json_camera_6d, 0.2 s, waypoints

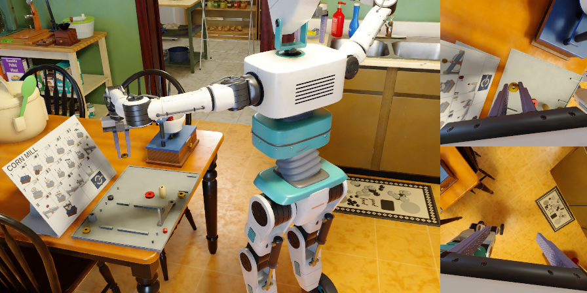R 397 -459 1853, 3 87 49, 86 -27 43, 128. L -383 30 1675, 2 87 49, 96 -15 22, 26. Base. Camera 1732, -3 -87 -49
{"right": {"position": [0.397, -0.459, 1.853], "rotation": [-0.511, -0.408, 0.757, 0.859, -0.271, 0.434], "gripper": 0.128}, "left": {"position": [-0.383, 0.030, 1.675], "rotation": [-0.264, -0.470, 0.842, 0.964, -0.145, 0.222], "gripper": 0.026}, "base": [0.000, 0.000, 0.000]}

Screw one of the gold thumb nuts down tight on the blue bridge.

{"right": {"position": [0.397, -0.459, 1.853], "rotation": [-0.511, -0.409, 0.756, 0.859, -0.270, 0.434], "gripper": 0.128}, "left": {"position": [-0.364, -0.017, 1.690], "rotation": [-0.395, -0.445, 0.804, 0.918, -0.216, 0.331], "gripper": 0.000}, "base": [0.000, 0.000, 0.000]}
